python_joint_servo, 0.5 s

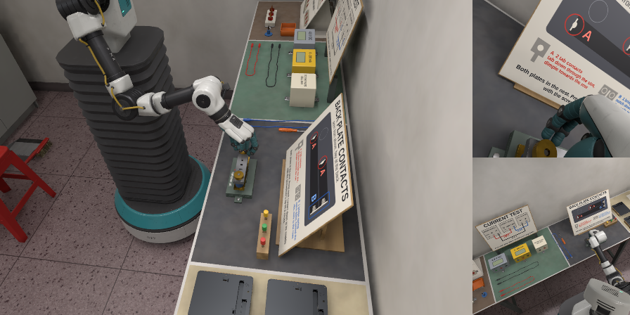R joints 19 18 94 9 -76 14, 534 -364 92, -1 -1 -100, 97 -23 0, 32, tips 15 23 125, 24 70 125, 7 70 126, -10 42 63, -22 40 57. Torso joints 394. Base. Camera 676 -1169 877, -14 69 -71, 99 15 -5
arm.servo_j([0.326, 0.318, 1.633, 0.156, -1.320, 0.240])
arm.gripper.move(0.032)
arm.move_thumb(0.015, 0.023, 0.125)
arm.move_index(0.024, 0.070, 0.125)
arm.move_middle(0.007, 0.070, 0.126)
arm.move_ring(-0.010, 0.042, 0.063)
arm.move_little(-0.022, 0.040, 0.057)
torso.move(0.394)
base.move(0.000, 0.000, 0.000)

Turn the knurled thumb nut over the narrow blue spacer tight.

arm.servo_j([0.505, 0.521, 1.379, 0.971, -1.472, -0.854])
arm.move_thumb(0.015, 0.024, 0.125)
arm.move_index(0.024, 0.069, 0.125)
arm.move_middle(0.006, 0.071, 0.126)
arm.move_ring(-0.010, 0.041, 0.064)
arm.move_little(-0.021, 0.039, 0.059)
